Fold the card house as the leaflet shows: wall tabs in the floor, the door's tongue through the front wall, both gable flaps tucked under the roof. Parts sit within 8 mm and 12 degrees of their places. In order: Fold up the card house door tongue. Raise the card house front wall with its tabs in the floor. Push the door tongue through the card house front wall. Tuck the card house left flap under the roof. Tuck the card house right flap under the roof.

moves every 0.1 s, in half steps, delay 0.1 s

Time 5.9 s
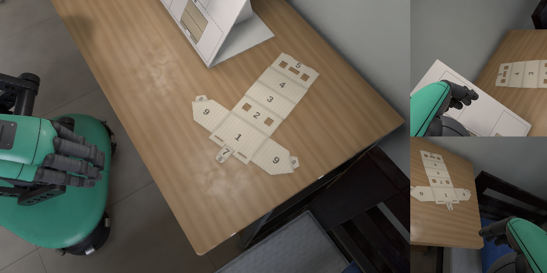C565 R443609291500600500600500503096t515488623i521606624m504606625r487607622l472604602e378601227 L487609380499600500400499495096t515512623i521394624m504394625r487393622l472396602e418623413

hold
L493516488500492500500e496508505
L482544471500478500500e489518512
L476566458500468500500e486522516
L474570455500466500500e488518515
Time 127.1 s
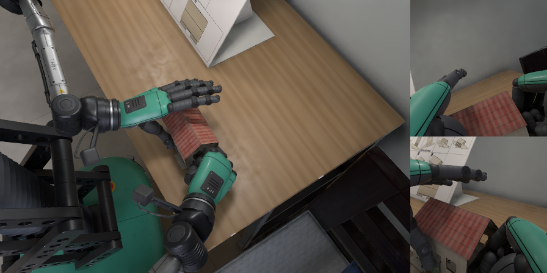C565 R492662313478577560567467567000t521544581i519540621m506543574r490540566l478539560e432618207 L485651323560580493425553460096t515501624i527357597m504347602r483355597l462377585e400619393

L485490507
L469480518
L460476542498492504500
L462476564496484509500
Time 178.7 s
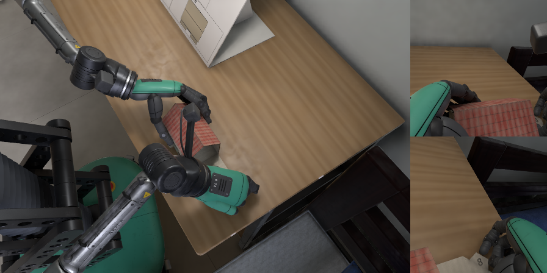C565 R506666298500598518597504476016t517524605i518567607m506544574r490540566l479539560e421631236 L485653326542569441414510450072t516495624i522408625m504409625r488414622l473410609e386614403

Ri500498500
Rt500504501i499501500 Lt496489500
hold
Rt500504502
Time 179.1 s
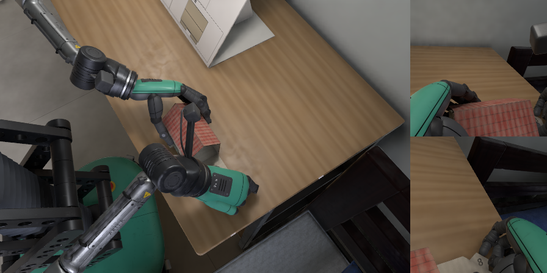C565 R506666298501598518597504475013t517527604i517566607m506544574r490540566l479539560e421631236 L485653326542569441414509450072t516495624i522408625m504409625r488414622l473410609e386614403

Ri500501501 Lt496491500i499509501
Rt500503502
Rt500503502
Rt500503502 Lt496490500
Rt500503502 Lt496489500i499510500
Lt496488500
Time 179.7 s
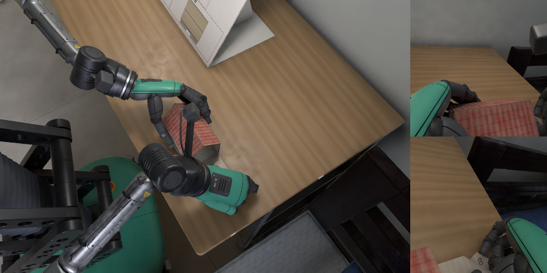C565 R506666298501598518597504475010t518530605i518566607m506544574r490540566l479539560e421631236 L485653326542569441414509450072t516495624i522408625m504409625r488414622l473410609e386614403

Rt500503502
hold
Rt500500501i500499500
Rt500502500i500497499m500500497r500500497l500500498 Lt496490500
hold
Ri501496500m500500497r500500497l501500497 Li499509501
Rm500500497r500500497
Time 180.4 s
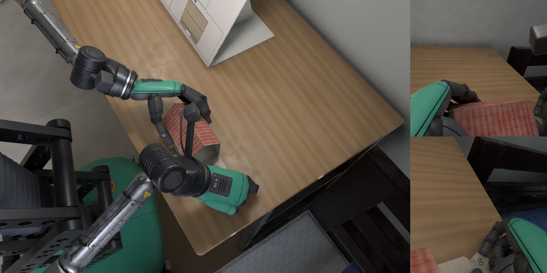C565 R506666298501598518597504475009t518531604i518565606m506544571r490540563l479539557e421631236 L485653326542569441414509450072t516495624i522408625m504409625r488414622l473410609e386614403

Ri500497500m500500497r500500497l501501497
Lt496488500i499510500
R497518499t499503501i500497500m500500497r500500497l500500498 Lr500502500
R502502499500500500500m500500497l500500498 Lt496487500
R499508498498500494500
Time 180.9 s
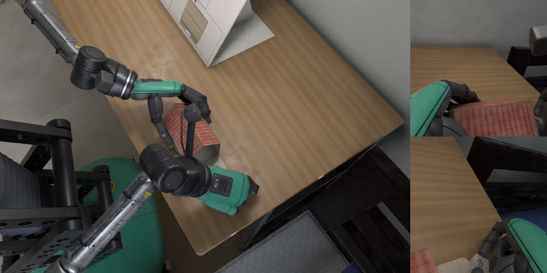C565 R507666298501598518597503475007t518532604i518564606m506544567r490540559l479540554e421631236 L485653326542569441414509450072t516495624i522408625m504409625r488414622l473410609e386614403

R497514499494500487500i501496499m500500497r500501498l500501498 L500510500
R493516500495500484500t500502501
R496514500495500484500m500501498 Lt497488500
R497512499494500483500r499501499l500501499
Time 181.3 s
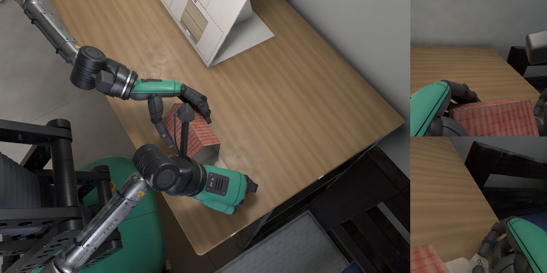C565 R507666297510598516597494475004t518535602i518565608m506544564r491541557l479541552e418631235 L485653325542569441414509450071t516495625i522408625m504409625r488415622l473410609e386614403

R497512499494500483500i500495498
R497512499494500483500
R497514499494500483500t500501501i501495498r500502499
R497514499494500480500
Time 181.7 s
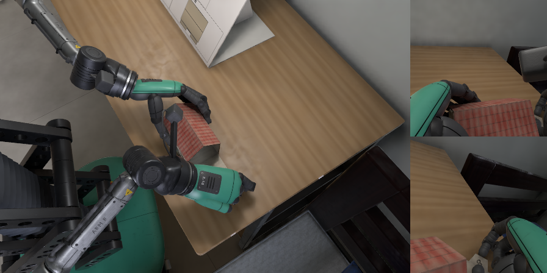C565 R507665297522597512595482476004t518535604i518564607m506545563r490542556l478542551e415631233 L485653325542569441414509450071t516495625i522408625m504410625r488415622l473410609e386614403

R497516499494500480500
R497516499494502480500
R497518499494502483500
R500520500494500487500i500497499m500500501r500499501l500500501
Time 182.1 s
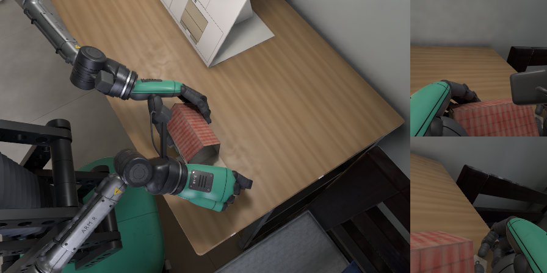C565 R507664297534593510592469476002t519536604i519562607m506545563r490543556l478542551e413631232 L485653325542569441414509450071t516495625i522408625m504409625r488415622l473410609e386614403

hold
hold
hold
R503514498501502513500i500497500m500499502r500500502l501499501
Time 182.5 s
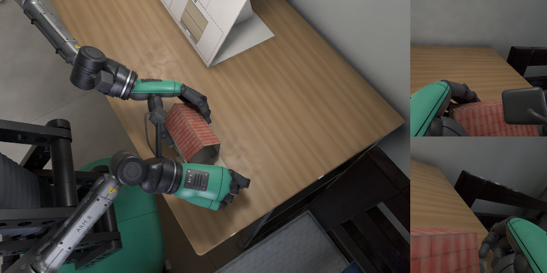C565 R506664298537592509591465477001t519537604i518562607m506545564r490542557l478542552e412631232 L485653325542569441414509450071t516495625i522408625m504409625r488415622l473410609e386614403

R503506498507502529500t499498502i500498500m500499505l501498503
R506500498508500535500t499496502i500498500m500498508r500498506l501498506e526502512
R506494498509500537500i500498500m500499507r500499504
R512494497509500537500m500500502l500500504 L500508500
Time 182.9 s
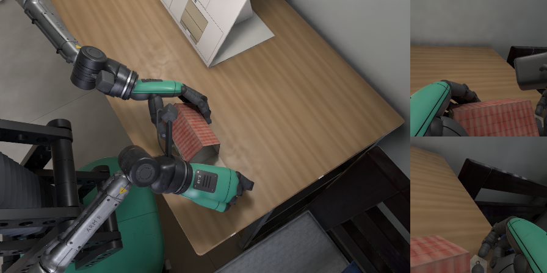C565 R507664297518597513596485475004t518534606i518563608m506543571r490541561l479539556e417632235 L485653325542569441414509450071t516496625i522409625m504410625r488415622l473410609e386614403

R517498497510500534500m500501502r500500502l500500502
R513500499507498522500
Rr500500502
Rm500500501r500500502
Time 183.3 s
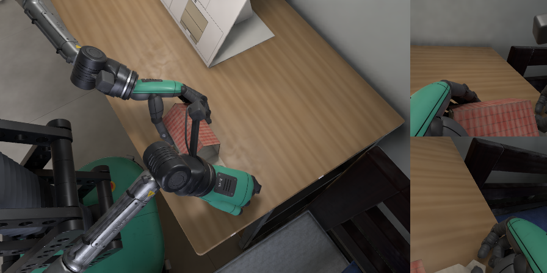C565 R508664297498598519597506476005t518533606i518562608m506543573r490541564l479539559e422632238 L485653325542569441414509450071t515496625i522409625m504410625r488415622l473410609e386614403

hold
Rr500499501
R499506498499502503500e507498493
R496508498499502506500e512496490
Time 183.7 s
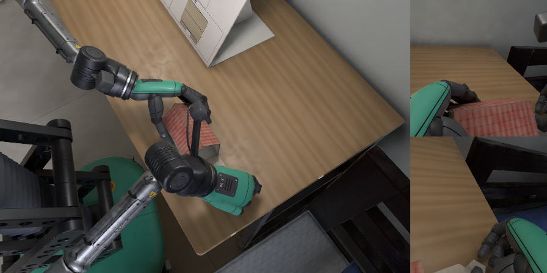C565 R508664297499598519597506475004t518533606i518562608m506543574r490540566l479539559e423631237 L485653325542569441414509450071t515496625i522409625m504410625r488415622l473410609e386614403

R494508499e506498491
R492504503499500498500
R492502503500500496500
R492498503500500496500
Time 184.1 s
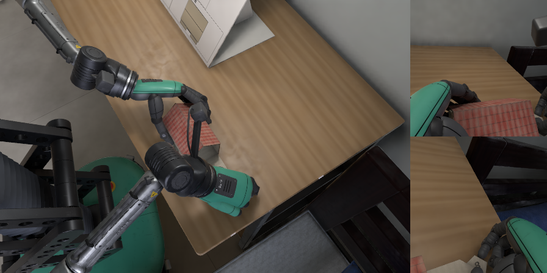C565 R507665297498598518596507474005t518533606i518562608m506543574r490540566l479539559e423631236 L485653325542569441414509450071t515496625i521409625m504410625r488415622l473410609e386614403

R494498502500500496500
R494498502500500496500
R494496502
R494496502
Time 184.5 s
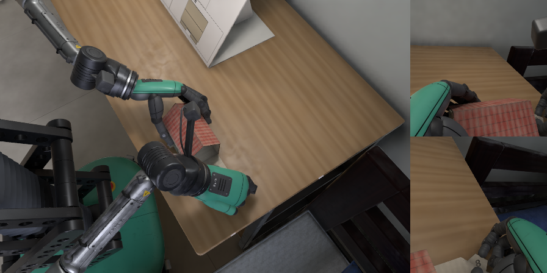C565 R506664297501598517597503474005t518533606i518563608m506543574r490540566l479539559e421631235 L485653325542569441414509450071t515496625i521409625m504410625r488415622l473410609e386614403

R492496503500500504500
R492496503501500509500
R493496504501500509500i500498499
R492496503503500508500 Lt497489500i499509501m501502500l499500500
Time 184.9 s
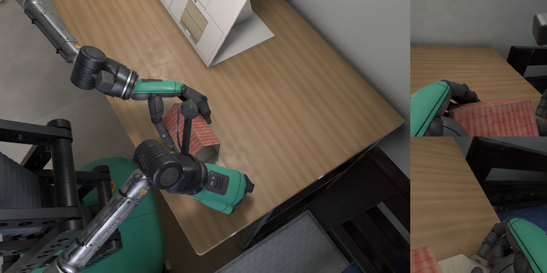C565 R504663298498598518596507474005t518533606i518562608m506543574r490540566l479539559e422631236 L485653325542569441414509450071t515496625i521409625m504410625r488415622l473410609e386614403

R490498504503500508500i500498500
R489500502502500506500
R490502504 Lt498487500
R490504504
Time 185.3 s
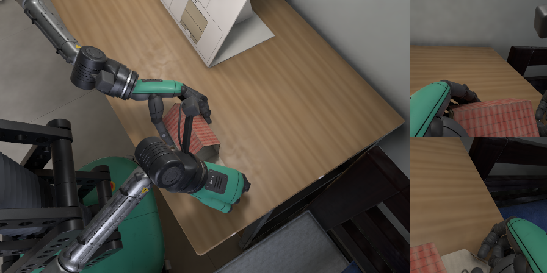C565 R502663298493598519596512474005t518533606i518561608m506543574r490540566l479539559e421632237 L485653325542569441414509450072t515496625i521409625m505410625r488415622l473411609e386614403

R492506503
R494508502
R496510500
R497508499
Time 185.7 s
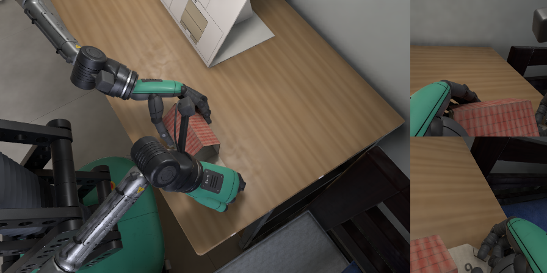C565 R500664299493598519596512474004t518533606i518561608m506543574r490540566l479539559e420632237 L485653325542569441414509450071t516496625i521409625m505410625r488415622l473411609e386614403

hold
Ri500501500
R500496500
R502490499
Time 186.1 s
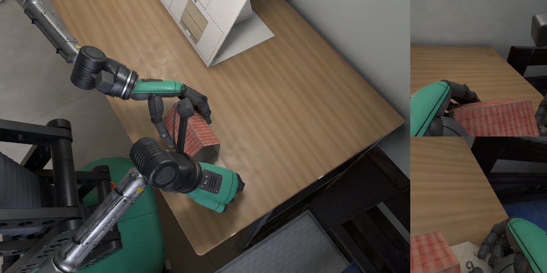C565 R500664299493598519596512474004t518533606i518561607m506543574r490540566l479539559e420632237 L485653325542569441414509450071t516496625i521409625m505410625r488415622l473410609e386614403

R504484500
R509482499
R512484497500500496500
R517490497498500494500
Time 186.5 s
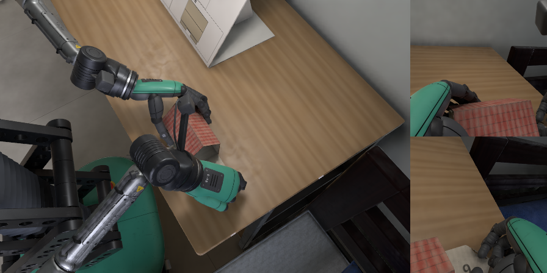C565 R502661298495598519596510474005t518533606i518561608m506543574r490540566l479539559e421632237 L485653325542569441414509450071t516496625i521409625m505410625r488415622l473410609e386614403

R518500495496500490500 Lm499503500l501499500
R520510494496500486500
R514520496497500483500
R509524499497500483500 Ll499501500
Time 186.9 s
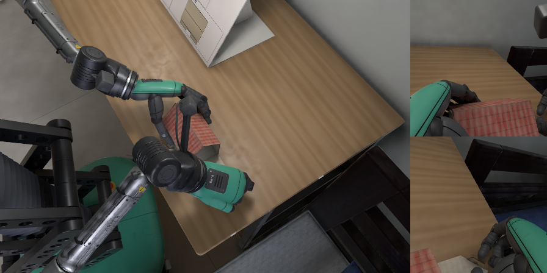C565 R505663297503599516597501474005t518533606i518561608m506543574r490540566l479539559e421631236 L485653325542569441414509450071t516496625i521409625m504410625r488415622l474410609e386614403

R503516501498500489500
hold
Ll500502501
hold
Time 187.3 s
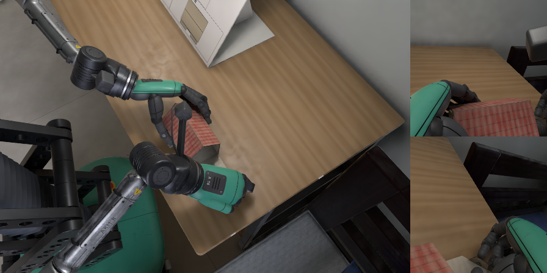C565 R506665297508598516597497475005t518533606i518561608m506543574r490540566l479539559e419631235 L485653325542569441414509450071t516496625i521409625m504410625r488415622l473411609e386614403

Rt500502500i500498500
Rt500505500i500495500 Ll500499500
hold
Ri501495500
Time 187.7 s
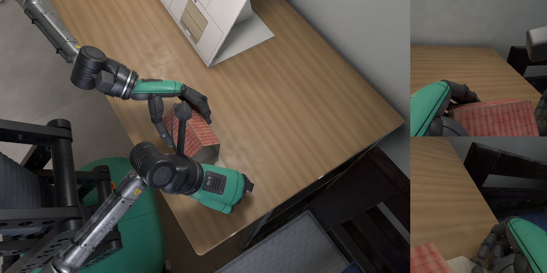C565 R506665297508598516597497474000t518537606i518558608m506543574r490540566l479539559e419631235 L485653325542569441414509450071t516496625i521409625m504410625r488415622l472410609e386614403

Ri501495500
Ri501495500
Rt500502500i499500500
Rt500503500
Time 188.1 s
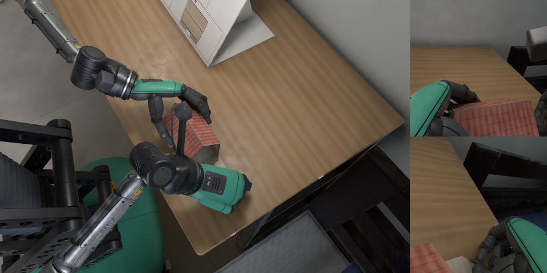C565 R506665297508598516597497474000t518538606i519554608m506543574r490540566l479539559e419631235 L485653325542569441414509450071t516496625i521409625m504410625r488415622l473410609e386614403

Rt500500499i500497498
Rt500502498i501494497m500500498r500501498l500500499
Rt501504497i502493496m500500497r500500497l501500497
Rm500500497r500500497
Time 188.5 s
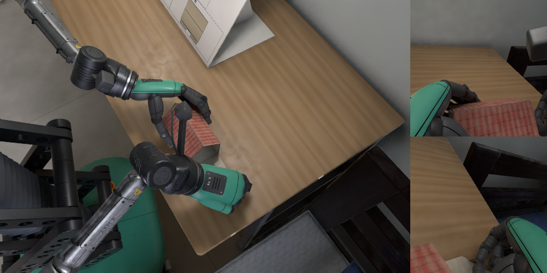C565 R506665297508599515597497474000t518540605i520553608m506543572r490540564l479539557e419631235 L485653325542569441414509450071t516496625i521409625m504410625r488415622l473410609e386614403

R499500503499500498500m500500497r500500497l501501497
R499494503500496496500i500494497m500500497r500500497
R496488505501490490500t500503499m500500497r500500497l500500498
R494482506501484487500m500500497r500500497l500500498
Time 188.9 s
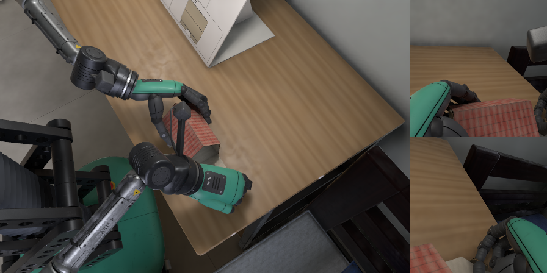C565 R506664297511598515597493477000t518540605i519553608m506543568r490540560l479540555e419631233 L485653325542569441414509450071t515496625i521409625m504410625r488415622l473410609e386614403

R494476509503480486500m500500497l500500498
R492472514505476485500m500500497r500501498l500501498
R489470516505474482500r499501498e500488455
R487470520507472481500i501493496m500501498l500501499e502486454
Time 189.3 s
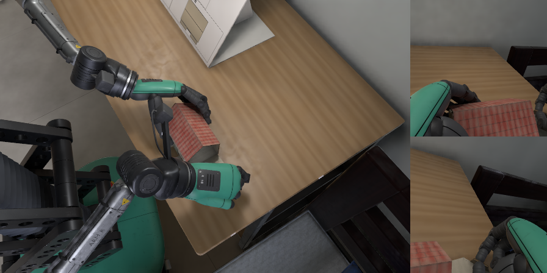C565 R505658300519596520598482492000t518540605i519554608m507543565r490541558l479541552e418629226 L485653325542569441414509450071t515496625i521409625m504410625r488415622l473410609e386614403

R486472523508470483500r500501499l500501499e499484458
R484476524508470486500m500501499
R484478524509472485500m500501499r500501499
R486484526509472485500
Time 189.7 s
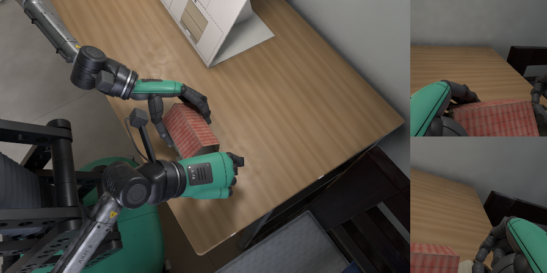C565 R503652304525592529595471511000t519539606i519555609m507545563r490542557l478542551e418626218 L485653325542569441414509450071t515496625i521409625m504410625r488415622l473410609e386614403

R484488524509474487500
R487492520506480491500
R489496516506486494500
R492498510505490497500 Lt498486500r499501500l501500500
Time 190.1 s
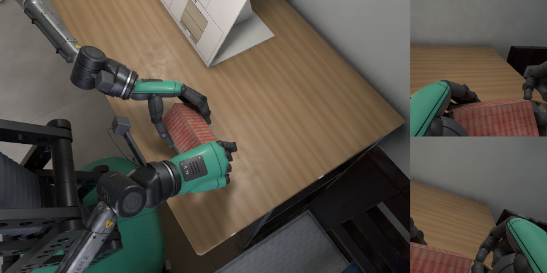C565 R501650309527589537590463522000t519539606i519554608m506545563r490542556l478542551e419624214 L485653325542569441414509450071t515496625i521409625m504410625r488415622l473410609e386614403

hold
hold
hold
R500500500500500500500
hold
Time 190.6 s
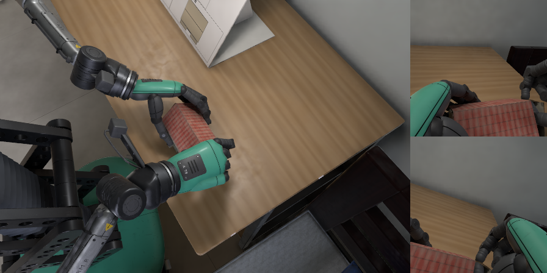C565 R500650309527588539589462524000t519539606i519554608m506545563r490542556l478542551e419624213 L485653325542569441414509450071t515496625i521409625m504410625r488414622l473410609e386614403

hold
hold
R500500500
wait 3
Rt499503498i501495497r500501500
Rt500501499i501498499r500501500
R497502499t500499500i500501500r500499500
Rt500499500i500502500r500499500
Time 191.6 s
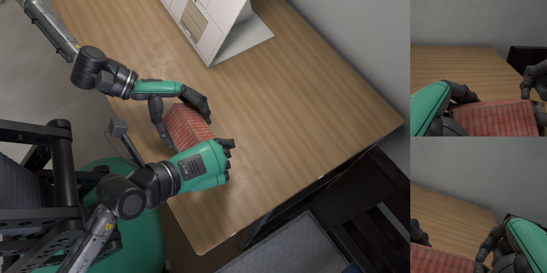C565 R501650309527588539589462524000t519538607i519554608m506545563r490543556l478542551e419624213 L485653325542569441414509450071t515496625i521409625m504410625r488414622l473410609e386614403

R500502500t500498500i499502500
Rt500497500i499502500
Rt500495501i499506500m500499502r500500502l500499501
Rt499497500m500499506r500500504
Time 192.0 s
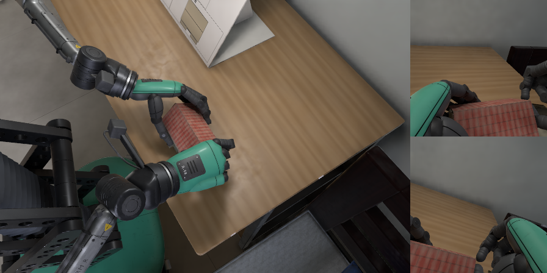C565 R500650309527588539589462524001t519535607i518557608m506545563r490542556l478542551e419624213 L485653325542569441414509450071t515496625i521409625m504410625r488414622l473410609e386614403

Rm500498507r500499503l500498505
Ri500501499m500499507r500499506l500499504
Rm500500505
Rm500500502r500500504l501500502
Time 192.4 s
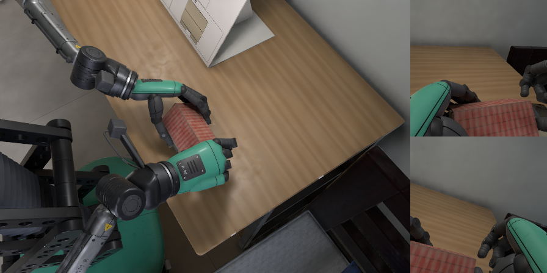C565 R500650309527588539589462524005t518533606i518562608m507543571r490540563l478540556e419624213 L485653325542569441414509450071t515496625i521409625m504410625r488414622l473410609e386614403

Rm500500502
Rr500500502l500500502
R504496500501496502500m500501502l500500502
R516488492506484501500
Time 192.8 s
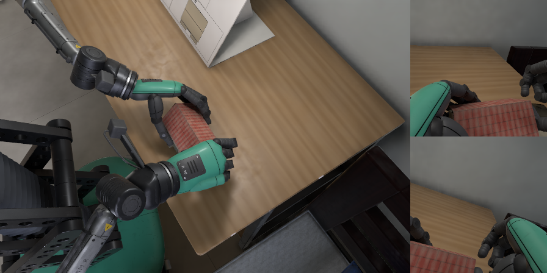C565 R501649309526588540589462526005t518533606i518562608m507543574r490540566l478539559e420623212 L485653325542569441414509450071t515496625i521409625m504410625r488414622l473410609e386614403

R529480486512472500500
R536476482513466499500
R534476483513464499500l500500501
R529486486512462497500
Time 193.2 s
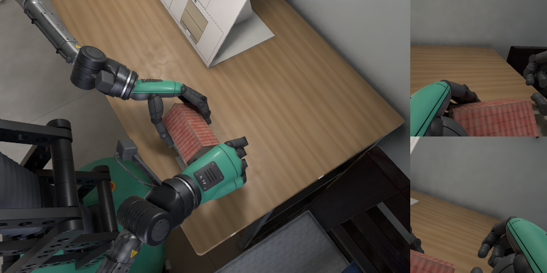C565 R506645307517584551582459541005t518533606i518562608m507544574r490540566l478539559e433612200 L485653325542569441414509450071t515496625i521409625m504410625r488414622l473410609e386614403

R525498487510464496500
R519508488507468496500
R510514494505474497500 Lt499486500l499500500
R507516493503478498500
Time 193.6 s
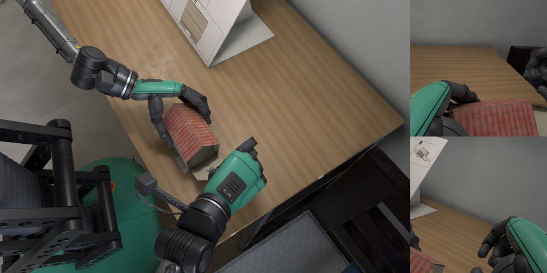C565 R509646305507581558569454556005t518533606i518562608m507544574r490540566l478539560e449595194 L485653325542569441414509450071t515496625i521409625m504410625r488414622l473410609e386614403

R507516493502478496500
R511516488501480494500
R511516488502482496500
R506518491502478496500
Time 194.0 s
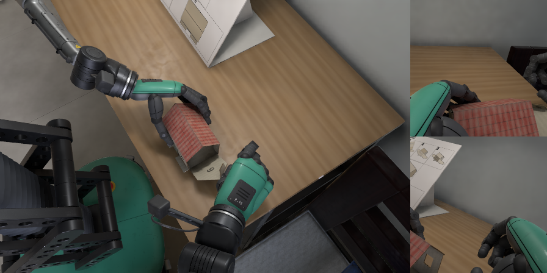C565 R511649304501580560559451564005t518533606i518562608m507544574r490540566l478539560e461582196 L485653325542569441414509450071t515496625i521409625m504410625r488414622l472411609e386614403

R506522491501472494500
R508524490501468494500
R506518494501478497500
hold
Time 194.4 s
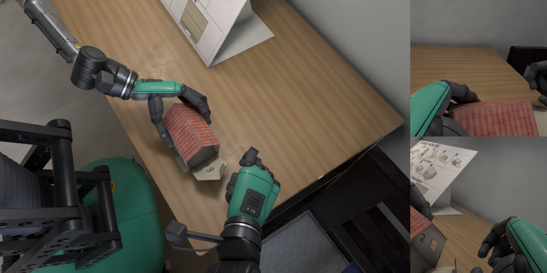C565 R512653302493579561544448573005t518533606i518562608m507544574r490540566l478539560e469577202 L485653325542569441414509450071t515496625i521409625m504410625r488414622l472411609e386614403

hold
hold
R493498500
R485498498498502501500
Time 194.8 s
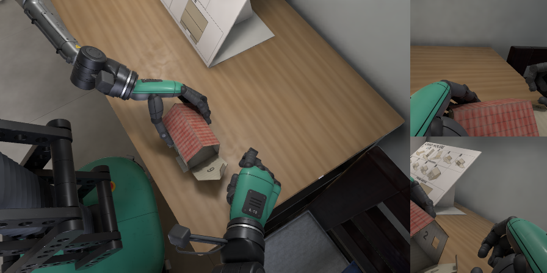C565 R511653302492579561544448573005t518533606i518562608m507544574r490540566l478539560e469577202 L485653325542569441414509450071t516496625i521409625m504410625r488414622l472411609e386614403

R478500499
R479504501500502500500
R482508505
R482506505 Ll501499500
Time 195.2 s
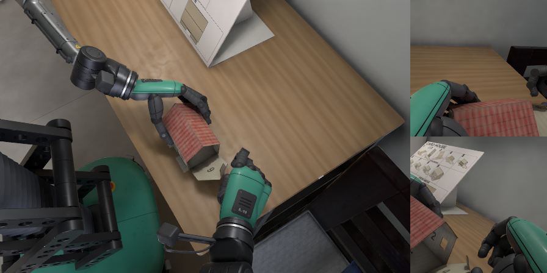C565 R507654302493580560545449573005t518533606i518562608m507544574r490540566l478539560e466578200 L485653325542569441414509450071t516496625i521409625m504410625r488414622l472411609e386614403

R484502505
R487498506
R488492510
R490486514 Ll499501500
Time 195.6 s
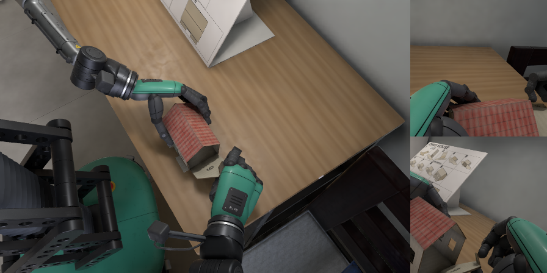C565 R504653304493579560545449573005t518533606i518562608m507544574r490540566l478539560e465578199 L485653325542569441414509450071t515496625i521409625m504410625r488414622l473410609e386614403

R489484516
R488486515
R487490513 Ll500502501
R490492511t500499500
